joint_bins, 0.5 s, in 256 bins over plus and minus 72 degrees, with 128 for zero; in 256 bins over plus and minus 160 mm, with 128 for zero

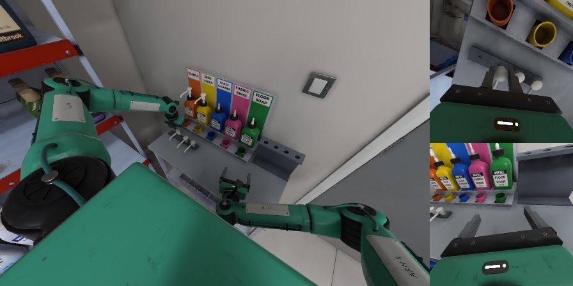R joints 57 1 -117 102 -20 -94 -72, 463 145 107, 92 25 -29, 26 -96 0, 100. L joints 82 73 -114 84 87 -50 26, 550 595 74, 15 3 -99, 21 -98 0, 30. Torso joints 705. Base. Camera 120 46 732, 54 35 -76, 55 -84 0

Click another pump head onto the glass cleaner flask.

128 128 128 128 128 128 128 232 141 122 132 141 123 110 147 49 127 128 128 128
